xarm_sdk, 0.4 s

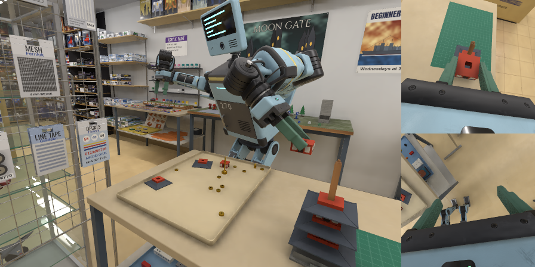R 438 -278 314, 17 0 -98, 0 -100 0, 110. L 534 648 262, -26 71 -65, 94 33 -1, 41. Base. Camera 976 865 386, -58 -78 -25, -81 59 3
right.set_servo_cartesian([438.5, -278.0, 314.2, -179.7, -10.0, -0.3])
right.set_gripper_position(850)
left.set_servo_cartesian([534.5, 647.9, 262.4, -179.2, -49.3, 108.6])
left.set_gripper_position(315)
base.move(0.0, 0.0, 0.0)

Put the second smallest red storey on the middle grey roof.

right.set_servo_cartesian([438.2, -278.1, 314.0, -179.7, -10.0, -0.3])
left.set_servo_cartesian([536.6, 662.0, 266.3, -180.0, -49.8, 108.5])
left.set_gripper_position(238)
